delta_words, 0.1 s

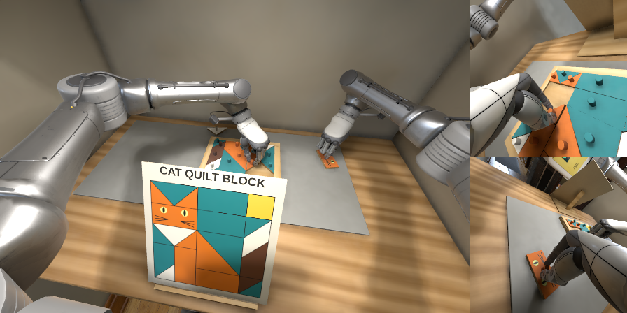R 348 508 509, 0 100 0, -75 0 -66, 1, tips 16 37 135, 18 62 137, 7 47 80, -11 44 71. L 59 492 463, 0 100 -1, -75 1 66, 1, tips 17 -38 134, 17 -62 136, 7 -48 68, -11 -46 60. Base. Camera 544, 0 71 70, 100 0 0

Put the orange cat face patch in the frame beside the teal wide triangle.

R right 1 down 1 close 1t501507497i501493497m500500498r500500498 L down 2 away 2 close 1t499492498i501507497m500500500r500501501 B500500500
